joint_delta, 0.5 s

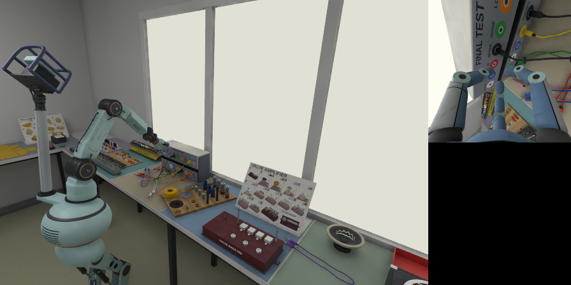R joints 11 24 104 -123 -1 -31, 633 -124 207, 68 -13 -73, -57 54 -62, 25, tips 0 -20 147, 18 11 146, -18 10 147. Torso joints 284. Base. Camera -872 -1080 857, 89 33 -31, 35 -94 2

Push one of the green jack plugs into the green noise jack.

R398604445915745217499t500500500i500500500m500500500 B500500500
